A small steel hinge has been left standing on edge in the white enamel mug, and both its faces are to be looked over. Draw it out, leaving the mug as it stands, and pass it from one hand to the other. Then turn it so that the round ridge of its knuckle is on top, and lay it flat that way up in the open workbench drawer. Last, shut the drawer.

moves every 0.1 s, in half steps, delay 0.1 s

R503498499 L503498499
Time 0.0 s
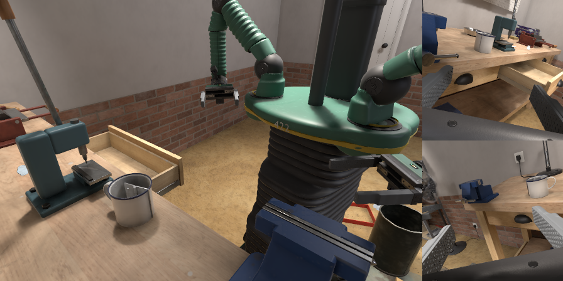C526 R509562451497507400400505504110e516479517 L570576353400507505505498600110e646494346

R503494499 L503496499
R503486499e500488500 L502486501e500490500
R504474501e497478501 L502474501e501478498
R504464501e497466501 L504464500e499468497
R503454499e501458498 L504456500e498458499
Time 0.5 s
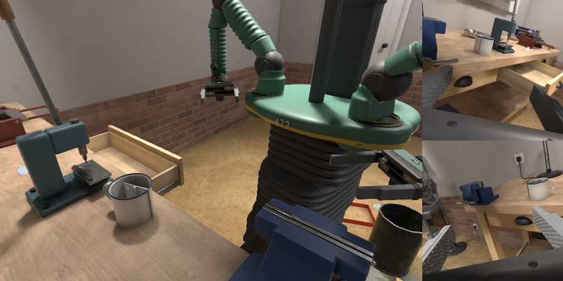C526 R509558451497507400400505504110e517477516 L570572353400507505505498600110e646491346

R503446499e507448494 L503448499e496448505
R503448499e507450494 L503448499e496450505
R503454499e501458496 L502454501e499456502
R502456501e498460499 L502458501e500460500
R504456501e500460500 L503458499e499460497
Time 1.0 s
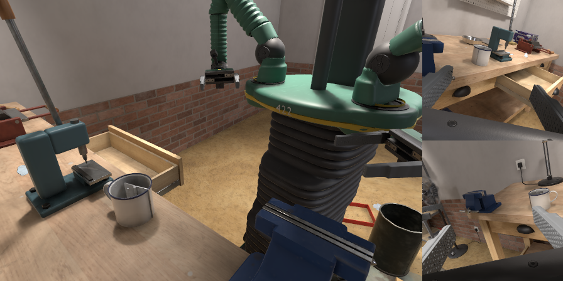C526 R509546451497507400400505504110e518464515 L570559353400507505505498600110e646478347

R504458500e497462501 L504460500e499462497
R503458499e497460501 L504458500e501462498
R503456499e497460501 L503456499e500460500
R503456499e500458500 L503456499e500458500
R504456500e500460500 L502458501e498460499
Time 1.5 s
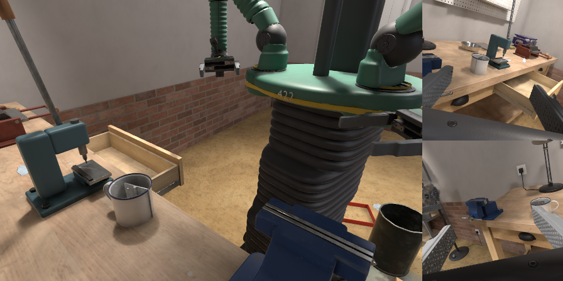C526 R509534451497507400400505504110e518453515 L570548353400507505505498600110e646467347

R504456501e498460499 L502458501e498460499
R502458501e497462501 L503458499e501462498
R503460499e497462501 L504458500e501462498
R503458499e498460499 L504458500e498460499
R504458500e498460499 L503460499e499462497
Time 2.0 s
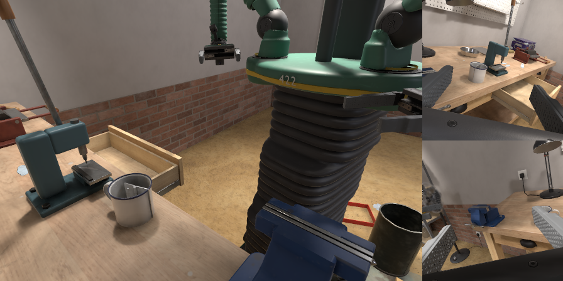C526 R509523451497507400400505504110e518442516 L570537353400507505505498600110e646455347

R504460500e497462501 L503462499e501464496
R503466499e491468505 L504466500e502470494
R503474499e491478507 L504476500e503478493
Re494488504 L502488501
hold
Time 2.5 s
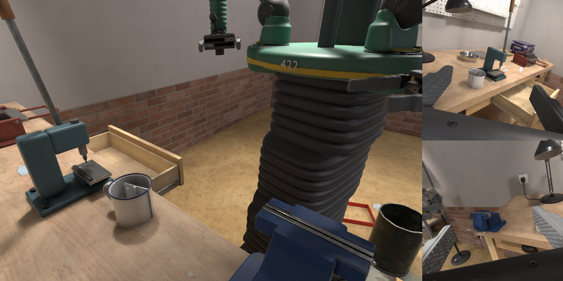C526 R509515451497507400400505504110e517433517 L570529353400507505505498600110e646447346

hold
hold
hold
B501498501
B503492504
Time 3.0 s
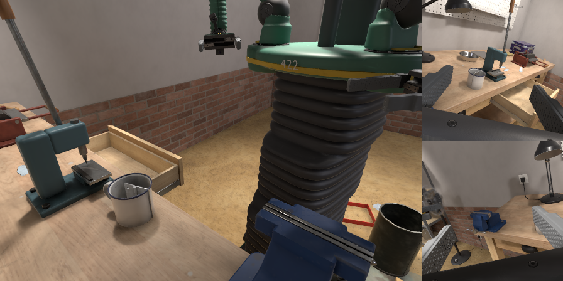C526 R509515451497507400400505504110e516432517 L570529353400507505505498600110e646446346

B506483509
B511473515
B515463519
B518455523
B520449527
